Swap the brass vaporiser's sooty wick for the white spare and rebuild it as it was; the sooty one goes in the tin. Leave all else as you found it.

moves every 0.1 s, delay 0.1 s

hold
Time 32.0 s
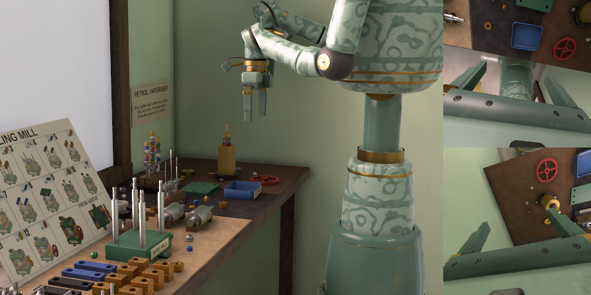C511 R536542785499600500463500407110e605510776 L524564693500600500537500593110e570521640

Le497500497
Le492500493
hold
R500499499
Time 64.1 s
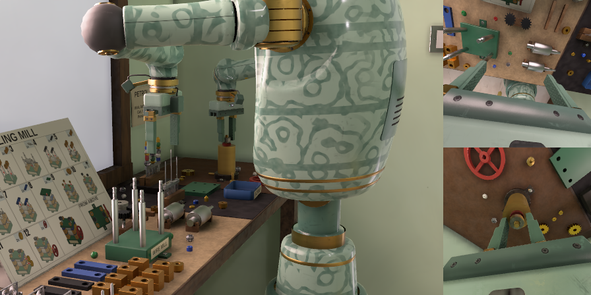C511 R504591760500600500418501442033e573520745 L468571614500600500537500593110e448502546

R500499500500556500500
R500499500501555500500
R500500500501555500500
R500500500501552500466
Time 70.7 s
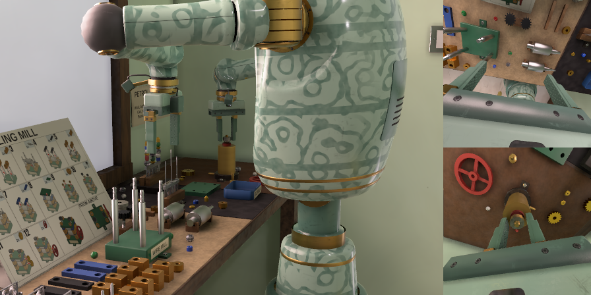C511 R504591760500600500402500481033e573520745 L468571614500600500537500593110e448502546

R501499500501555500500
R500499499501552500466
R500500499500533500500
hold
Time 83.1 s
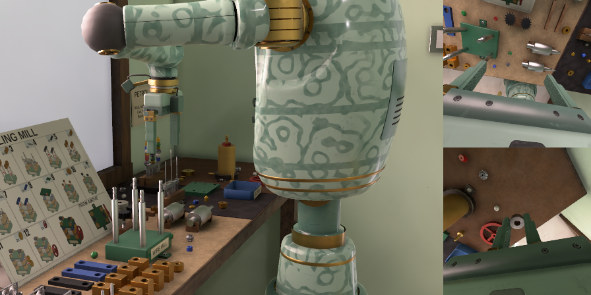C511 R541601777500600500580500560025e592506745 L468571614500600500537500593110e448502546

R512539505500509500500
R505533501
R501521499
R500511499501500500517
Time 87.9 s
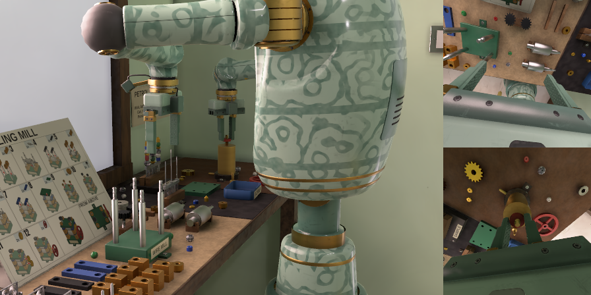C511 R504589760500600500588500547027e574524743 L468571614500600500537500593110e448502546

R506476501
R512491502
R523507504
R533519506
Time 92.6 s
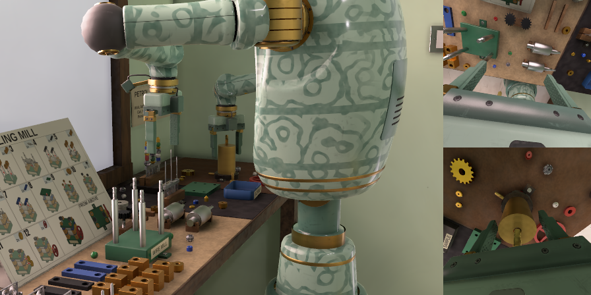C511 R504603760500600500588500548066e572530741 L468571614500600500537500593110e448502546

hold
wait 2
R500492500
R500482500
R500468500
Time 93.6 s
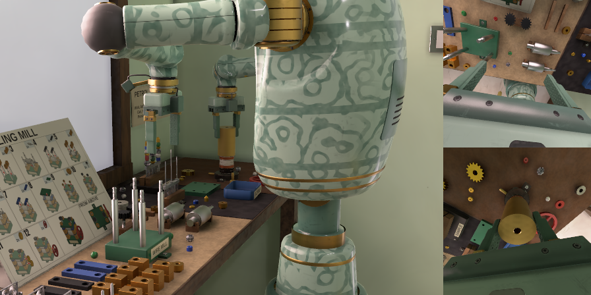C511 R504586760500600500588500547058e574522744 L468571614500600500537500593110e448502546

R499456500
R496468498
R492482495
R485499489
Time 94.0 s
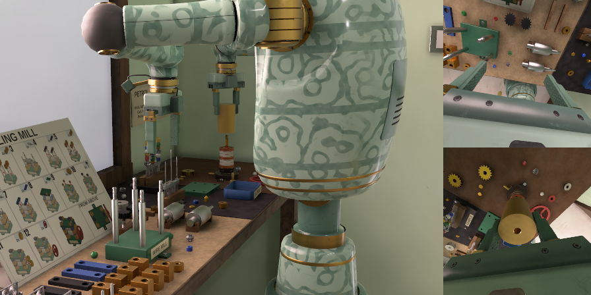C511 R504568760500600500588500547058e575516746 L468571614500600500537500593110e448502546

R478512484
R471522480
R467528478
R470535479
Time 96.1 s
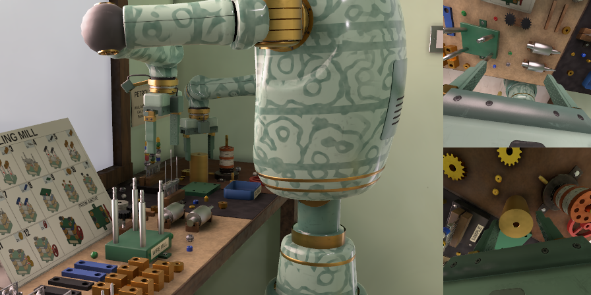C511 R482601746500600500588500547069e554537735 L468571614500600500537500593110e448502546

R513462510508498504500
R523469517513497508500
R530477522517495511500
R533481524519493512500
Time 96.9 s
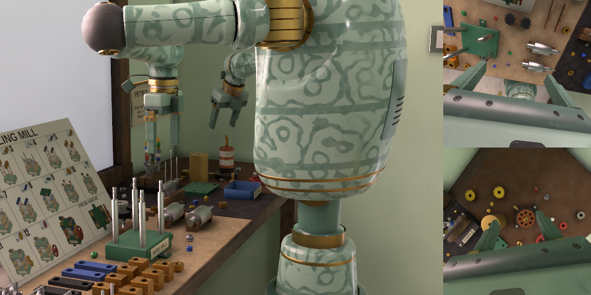C511 R501579759474590536582501558069e586514745 L469571614500600500537500593110e448502546

R504509503
R501507501
R501502500500500500500
hold
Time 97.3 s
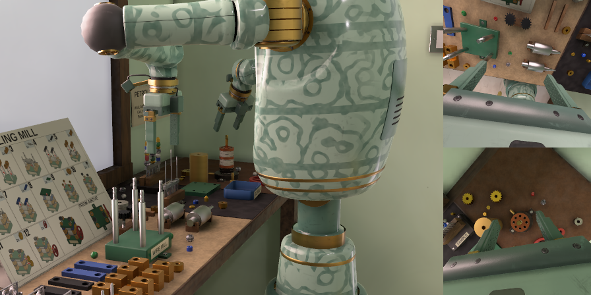C511 R503582761470587540581500559069e588512745 L468571614500600500537500593110e448502546

hold
R500507500
R500515500
R500525500
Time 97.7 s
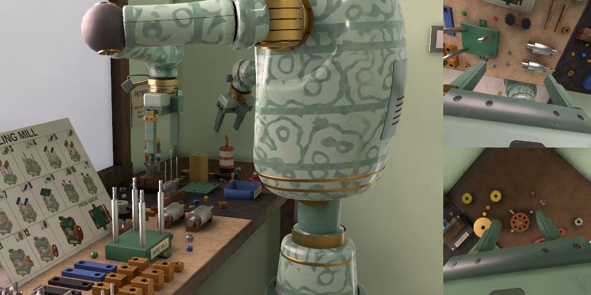C511 R504583761470587540581500559069e588512745 L468571614500600500537500593110e448502546

R500531500
R500526500
R501517499
R501508499
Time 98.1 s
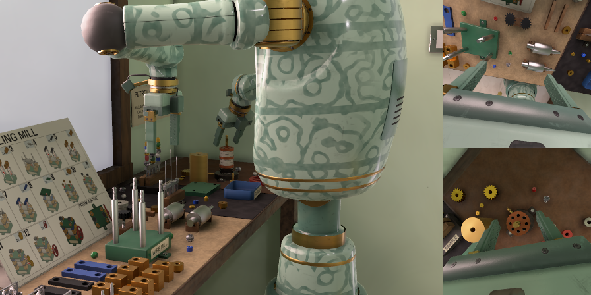C511 R503595761470587540581500559069e587520743 L468571614500600500537500593110e448502546

hold
hold
R500499500500500500473
hold
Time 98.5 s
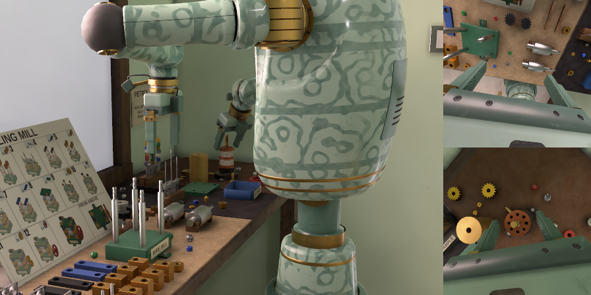C511 R503597761470587540581500559069e586521743 L468571614500600500537500593110e448502546

hold
hold
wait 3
R500492500
R500483500
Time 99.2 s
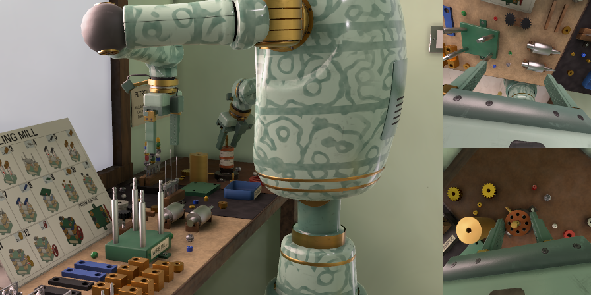C511 R503597761471587540581500559048e586521743 L468571614500600500537500593110e448502546

R500471500
R501463500
R502466501
R504475503
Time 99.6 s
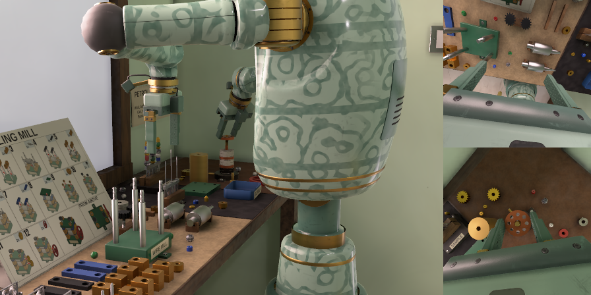C511 R504585761470587540581500559048e588514744 L468571614500600500537500593110e448502546

R509489509
R515501515
R523513521
R530520527
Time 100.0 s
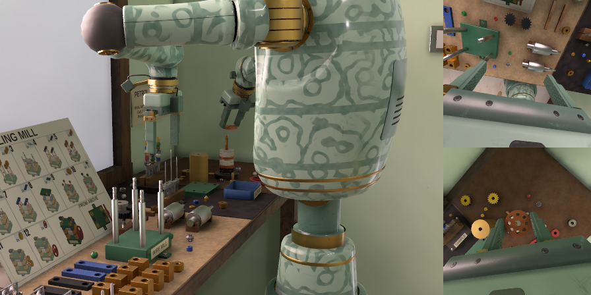C511 R507580765470587540581500559048e591506745 L468571614500600500537500593110e448502546

R532524529501500501500
R531528528
R527534524500500500500
R521539519
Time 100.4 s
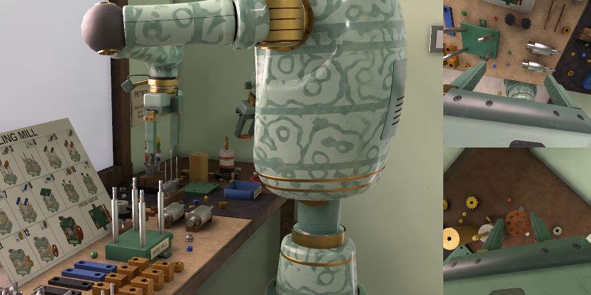C511 R520591777470586540581501559048e594500744 L468571614500600500537500593110e448502546

R515544513
R509546507
R504541502
R501533500
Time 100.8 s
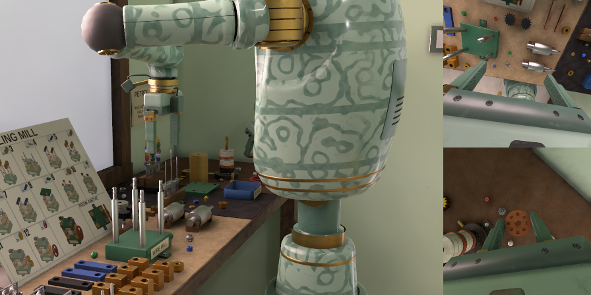C511 R527610784470587540580501559048e593512743 L468571614500600500537500593110e448502546

R500522499
R500511499500500500520
R500504499
hold
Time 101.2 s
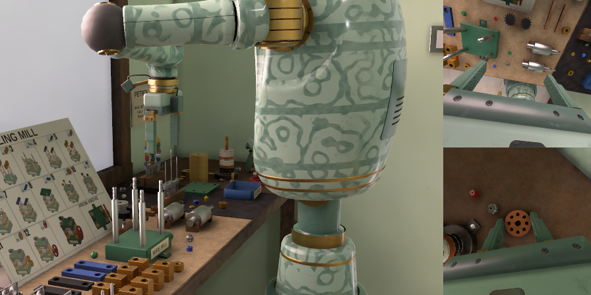C511 R527620784470587540580501559053e591521742 L468571614500600500537500593110e448502546

hold
hold
hold
R500492500500500500497
R500482500
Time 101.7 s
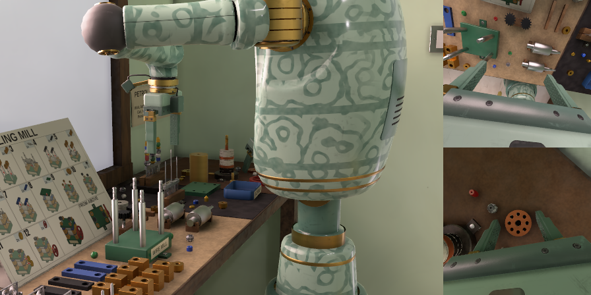C511 R527620784470587540580501559066e591521741 L468571614500600500537500593110e448502546

R500469500
R499458499
R497451497
R493450493
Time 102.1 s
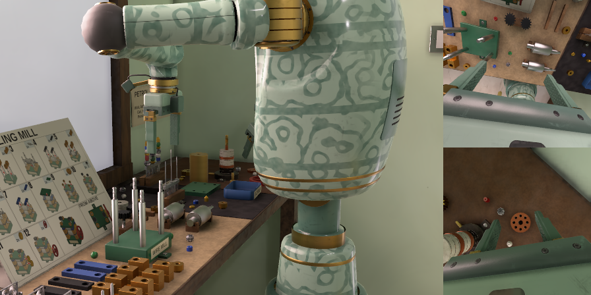C511 R527605783470586540580500559065e593510744 L468571614500600500537500593110e448502546

R486453487500500500500
R479459480
R472467474
R468475470
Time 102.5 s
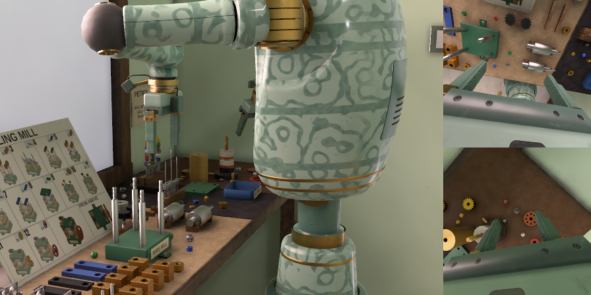C511 R520586777470586541581500559065e594497744 L468571614500600500537500593110e448502546

R467481469
R470485472
R477493478
R485503486
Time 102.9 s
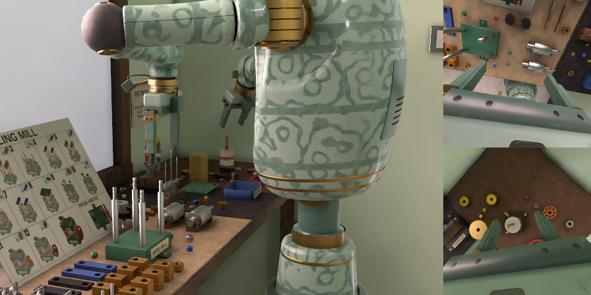C511 R507579764470586540580500559065e592505745 L468571614500600500537500593110e448502546

R492518492
R497531497
R500540499
R501541499
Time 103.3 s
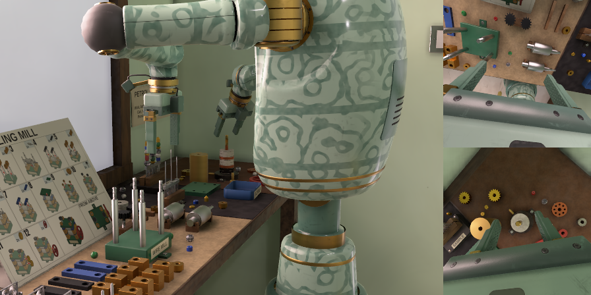C511 R503588761470587540581500559065e588515744 L468571614500600500537500593110e448502546

R501532499
R501520500
R500509500
hold
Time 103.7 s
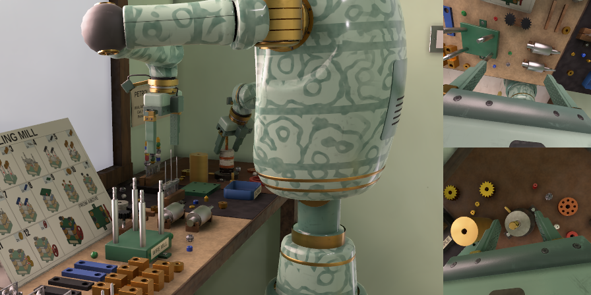C511 R503600761470586540580500559065e586523742 L468571614500600500537500593110e448502546

hold
R501499500500500500475
hold
hold
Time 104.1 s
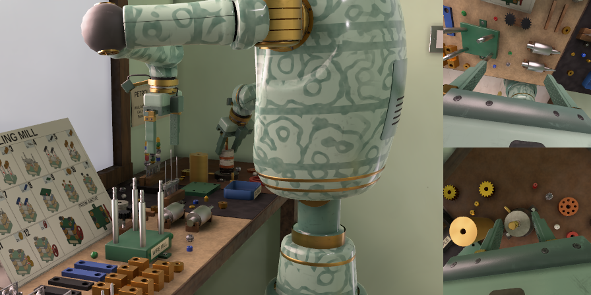C511 R503601761470586540580500560045e586524742 L468571614500600500537500593110e448502546

hold
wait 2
R500492499
R500482499
R500469500
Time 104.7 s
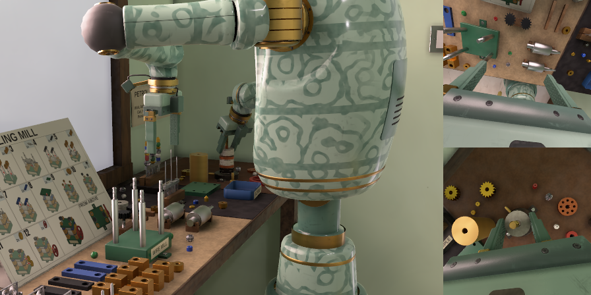C511 R503599761470586540580500559045e586523742 L468571614500600500537500593110e448502546

R499460500
R500459500
R501464501
R505477505
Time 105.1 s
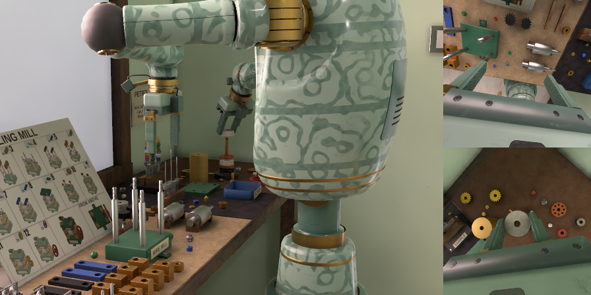C511 R503582761470586540580500559045e588514744 L468571614500600500537500593110e448502546

R510491510
R518506517
R524517523
R529524527
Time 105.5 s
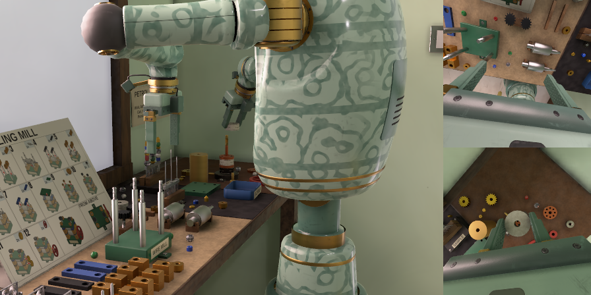C511 R509581767470587540580500559045e592505745 L468571614500600500537500593110e448502546

R531527529
R530531527
R527537523
R521543518
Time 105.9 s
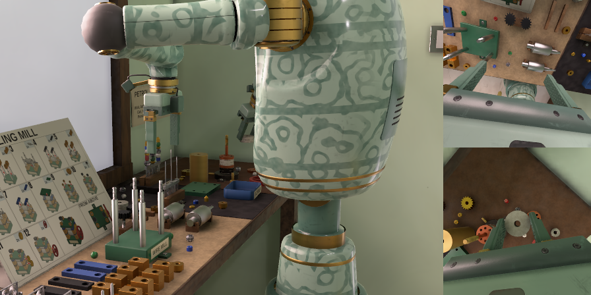C511 R522594779470587540580500559045e594501745 L468571614500600500537500593110e448502546

R515546513
R508541507
R504534502
R501523499
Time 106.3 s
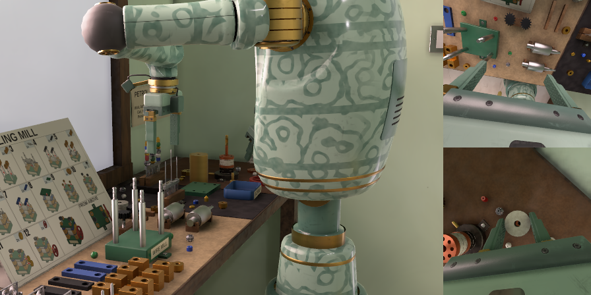C511 R527612784470587540580501560045e593513743 L468571614500600500537500593110e448502546

R500512499500501500521
R500504499
hold
hold
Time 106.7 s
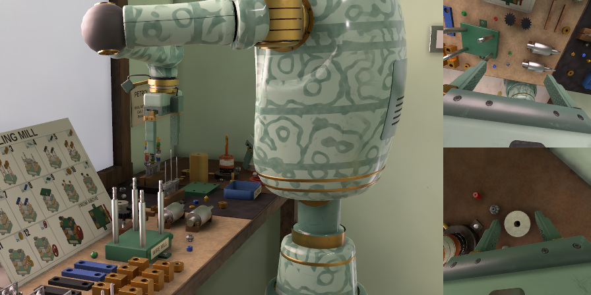C511 R527617784470587540581501559066e592519742 L468571614500600500537500593110e448502546

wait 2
R500492500
R500482500500500500503
R500468500
R499457499
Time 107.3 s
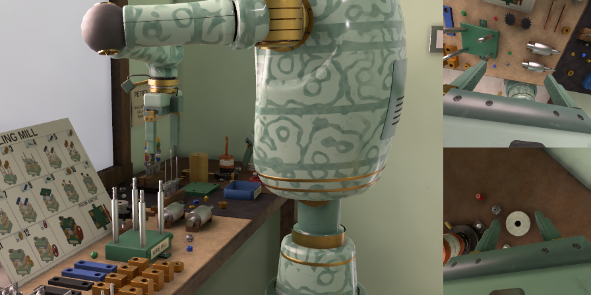C511 R527614784470587540581500559067e592516743 L468571614500600500537500593110e448502546

R496451497
R491450493
R484455485
R476461477
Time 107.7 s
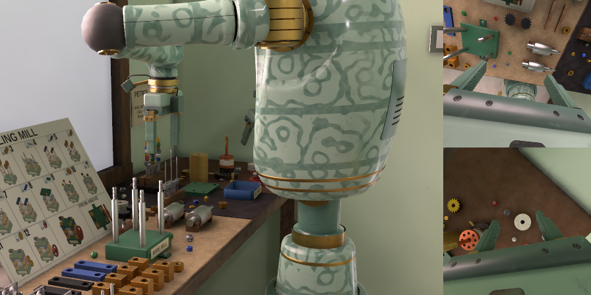C511 R526594782470586540581500559069e594499744 L468571614500600500537500593110e448502546

R469471471
R466479468
R467486469500499500500
R471490473
